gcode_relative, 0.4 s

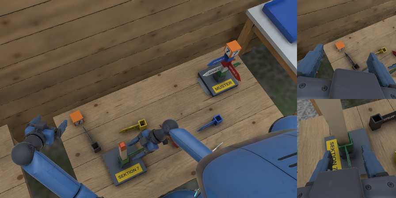R 437 47 145, 11 77 -63, 99 -14 0, 62. L 622 301 418, 59 -49 -64, -64 -77 0, 94. Base. Camera 77 237 1504, 37 -26 -89, -51 -86 4

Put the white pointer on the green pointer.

T1 G91 G1 X-2.2 Y-36.2 Z3.6 A-0.2 B0.1 C-15.7 S62.2
